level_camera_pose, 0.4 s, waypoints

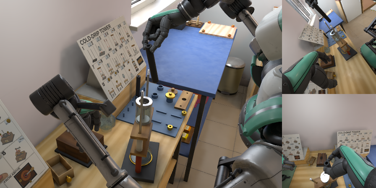R 39 306 725, -38 82 -43, -69 7 72, 8, tips 16 29 124, 16 59 125, 6 45 63, -10 43 56, -22 42 50. L -117 465 493, 0 100 0, -19 0 -98, 66, tips 15 -6 124, 24 -86 125, 6 -87 126, -10 -40 66, -21 -39 60. Base. Camera 1565, 2 55 83, 100 -4 0
R510576431462582457431507572008t500500500i500500500m500500500r500500500l500500500 L471616373500600500481500402066t500500500i500500500m500500500r500500500l500500500 B500500500

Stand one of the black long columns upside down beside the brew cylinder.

R506566413452565442423501564000t502515496i501487496
